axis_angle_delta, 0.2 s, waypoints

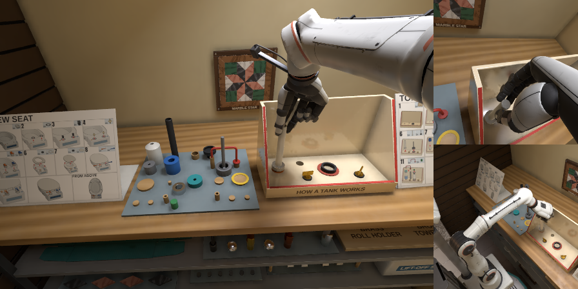R 570 19 201, 5 22 -97, 73 -67 -11, 18, tips 21 48 177, 34 84 179, 9 89 178, -14 57 91, -30 56 83. Base. Camera -14 215 531, 84 1 -54, -2 -100 -5

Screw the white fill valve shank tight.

position: 0.0 -0.1 0.1; rotation: -0.02 -0.13 0.99 7.2; gripper: 1.1; thumb: 0.0 0.2 0.0; index: 0.0 -0.3 -0.1; middle: 0.0 -0.3 0.0; ring: 0.0 0.0 0.2; little: 0.0 0.0 0.2
base: 0.0 0.1 0.0
